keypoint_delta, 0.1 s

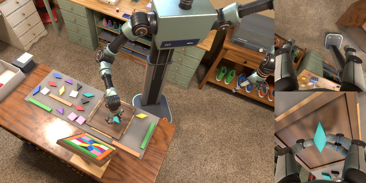R -85 1129 499, 0 100 1, -75 0 -66, 28, tips 0 -24 130, 12 22 131, -12 20 131. L 695 857 588, 0 100 0, -99 0 -16, 126, tips 0 75 145, 12 -74 147, -12 -74 147. Base. Camera 2084, 5 84 54, 100 -6 0

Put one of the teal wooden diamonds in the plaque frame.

R500503500489501491512501510t500504498i500498499m500498499 L500500500500500500500500500 B500500500
